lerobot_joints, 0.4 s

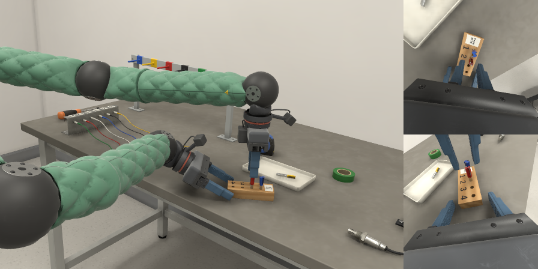R joints 81 40 -96 102 -164 77 95, 940 -193 19, 85 -26 -46, -29 -96 0, 78. L joints 82 -12 -64 34 -118 97 30, 995 -218 78, 2 0 -100, -22 -98 0, 28. Torso joints 596. Camera 655 -1084 509, 21 91 -35, 98 -21 5
{"right_j1.pos": 80.6, "right_j2.pos": 39.7, "right_j3.pos": -96.2, "right_j4.pos": 102.2, "right_j5.pos": -164.2, "right_j6.pos": 77.0, "right_j7.pos": 95.2, "right_grip.pos": 71, "left_j1.pos": 82.3, "left_j2.pos": -11.9, "left_j3.pos": -64.4, "left_j4.pos": 34.3, "left_j5.pos": -117.9, "left_j6.pos": 96.9, "left_j7.pos": 29.7, "left_grip.pos": 26, "t1.pos": 596.4}

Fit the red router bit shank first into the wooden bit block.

{"right_j1.pos": 80.7, "right_j2.pos": 39.7, "right_j3.pos": -96.2, "right_j4.pos": 102.2, "right_j5.pos": -163.8, "right_j6.pos": 77.2, "right_j7.pos": 94.8, "right_grip.pos": 9, "left_j1.pos": 81.1, "left_j2.pos": -12.3, "left_j3.pos": -65.0, "left_j4.pos": 33.1, "left_j5.pos": -118.0, "left_j6.pos": 95.5, "left_j7.pos": 29.4, "left_grip.pos": 26, "t1.pos": 596.4}
